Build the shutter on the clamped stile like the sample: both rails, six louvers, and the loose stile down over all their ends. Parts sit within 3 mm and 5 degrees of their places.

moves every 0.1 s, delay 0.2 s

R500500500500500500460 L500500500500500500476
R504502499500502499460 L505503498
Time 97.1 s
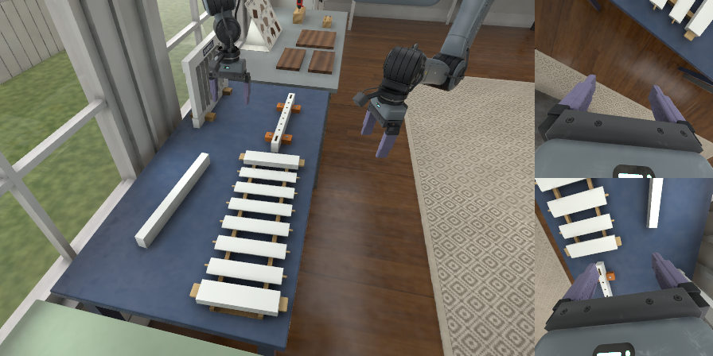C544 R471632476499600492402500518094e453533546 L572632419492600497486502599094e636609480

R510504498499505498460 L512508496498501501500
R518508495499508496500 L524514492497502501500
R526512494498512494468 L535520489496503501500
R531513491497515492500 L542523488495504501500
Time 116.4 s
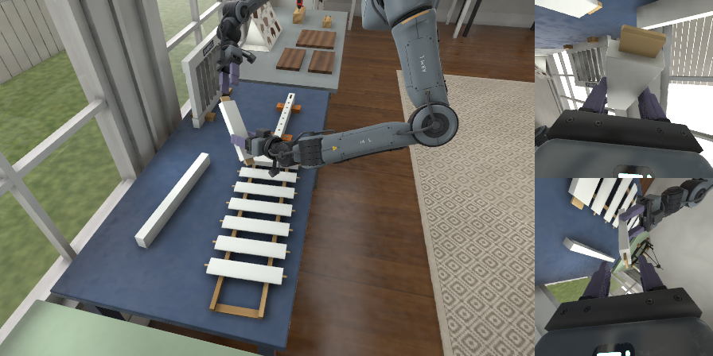C544 R469628492504552415562432461050e521567600 L478653461429521568429473435053e596607404

hold
hold
hold
L500500500
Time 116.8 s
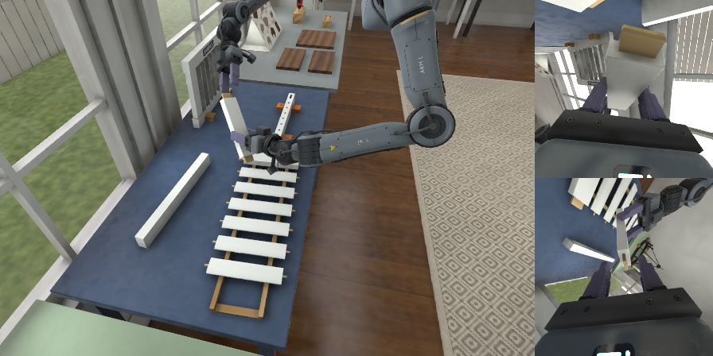C544 R469628492504552415562432461050e521567600 L478653462429519568429472435053e596607405

hold
B493500500
B479500500
B463501500
B452501500
B449501501
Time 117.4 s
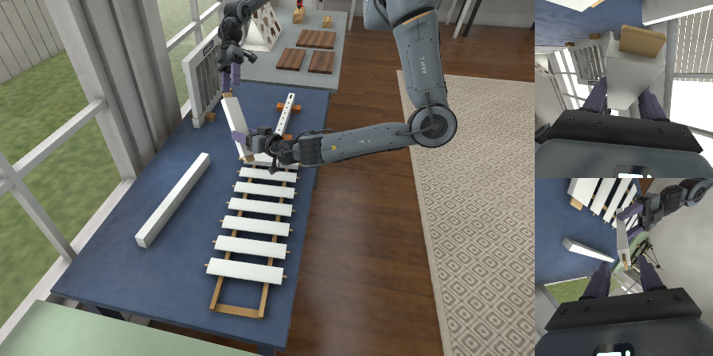C544 R473628491504552415562432461050e529567598 L482653461429519568429472435053e604607403

B454501501
B465501500
B482500500
hold
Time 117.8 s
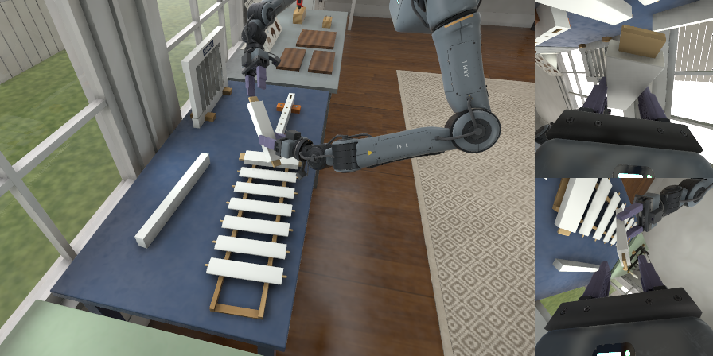C544 R497629485504552415562432461050e549567593 L506654456429520568429472435053e624607399

hold
hold
hold
hold
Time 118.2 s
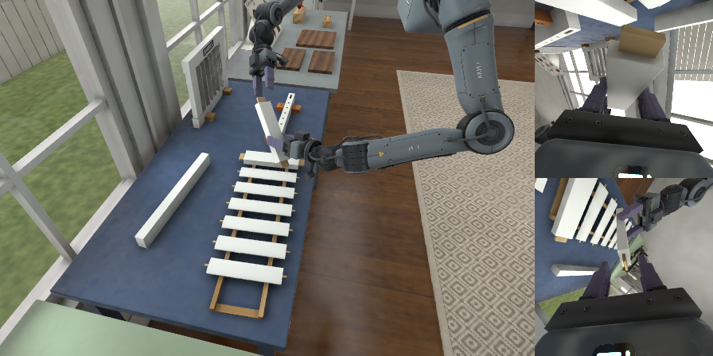C544 R497628485504552415562432461050e550567593 L506653456429519568430472435053e624607399

R500500500
L499499500
hold
hold
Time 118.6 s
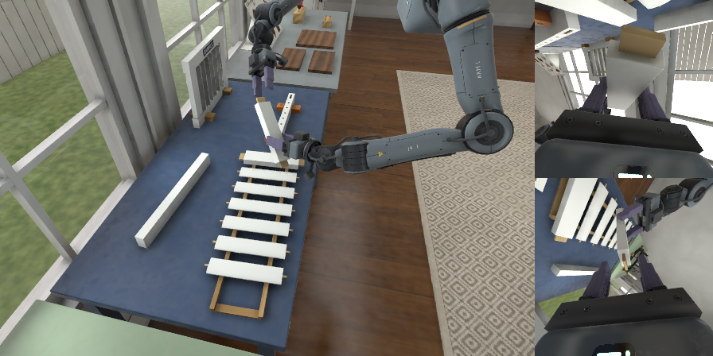C544 R497628485504552415562432461050e550567593 L506653456429519568430472435053e624607399

R500501499
R501505491
R501511482
R502518471499500500500
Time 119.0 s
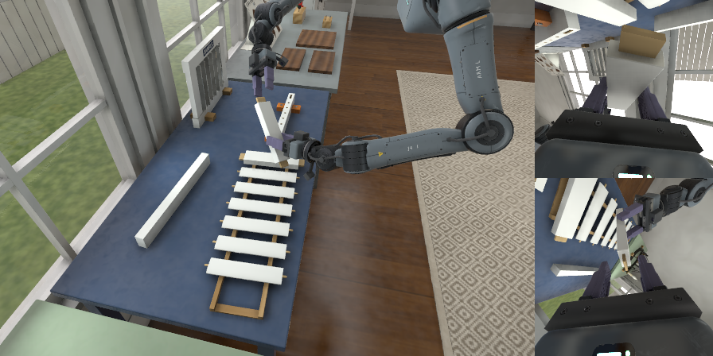C544 R497629485504552415562432461050e549568592 L506653456429519568430472435053e624607399

R503521464
R503518469
R501513479
R500507491
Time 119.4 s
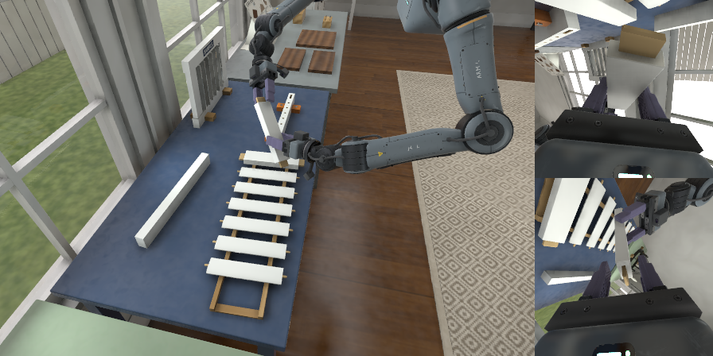C544 R499637470505551414562431462050e549573579 L506653456429520568430472435053e625607399

R500502497
hold
R500500500500500500460
R500500500500500500460
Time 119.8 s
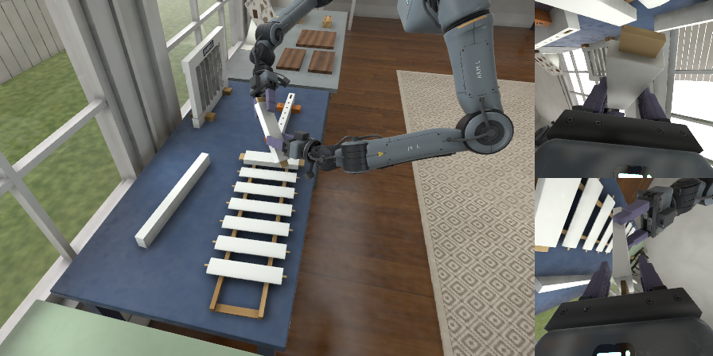C544 R499639468504552414562432462050e549574576 L506653456429519568430472435053e624607399

R500500500500500500460
hold
R500500500500500500460
R500500500500500500470
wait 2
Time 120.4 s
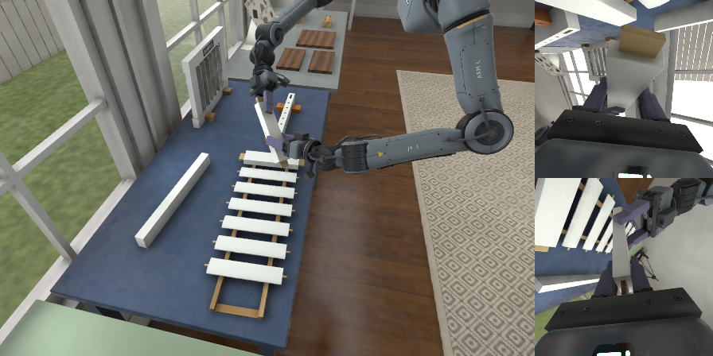C544 R499639468504552414562432462026e549574576 L506653456429519568430472435053e624607399

hold
hold
L500500500500500500517
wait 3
R500499500
hold
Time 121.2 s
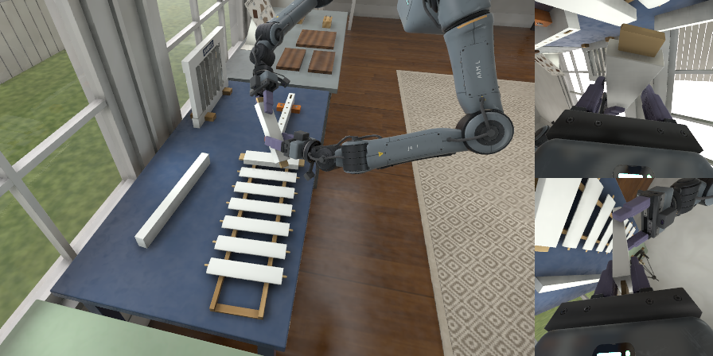C544 R499639468504552415562432462026e549574576 L506653456429519568430472435070e625607399

L503499497
L509498491
R502499505501500501500 L518496483500499499500
R505498515502498502500 L527494476500499498500
R509497529505496504500 L526496480499497495500
